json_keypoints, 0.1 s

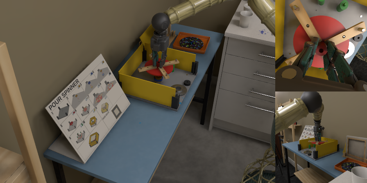R 800 -80 131, 0 0 -100, -100 4 0, 24. Base. Camera 331 1327 1173, 30 -71 -64, -92 -38 -1
{"arm": {"points": [800.4, -79.6, 250.9, 822.5, -80.7, 130.8, 778.1, -78.9, 130.9]}, "base": [0.0, 0.0, 0.000]}

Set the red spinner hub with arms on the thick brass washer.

{"arm": {"points": [800.7, -80.1, 248.5, 810.5, -80.7, 128.5, 790.6, -79.8, 128.6]}}
